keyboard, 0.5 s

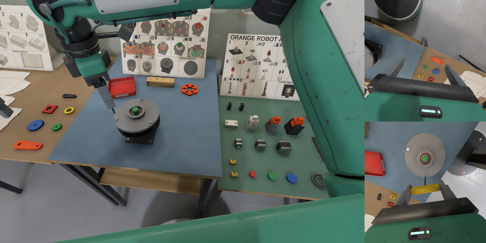R -204 285 331, 0 100 1, 52 1 -86, 71. L -444 255 232, 0 100 0, -99 0 -14, 110. Base. Camera 491, 0 77 64, 100 0 0

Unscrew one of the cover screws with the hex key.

R> f9 s4 x10
